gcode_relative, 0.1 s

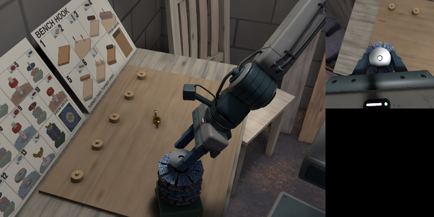R 384 490 183, 45 32 -83, 57 -82 0, 51. Base. Camera 118 955 767, 43 -63 -65, -82 -57 1

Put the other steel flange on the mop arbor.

G91 G1 X0.1 Y0.3 Z-4.8 A0.0 B0.0 C0.0 S41.1
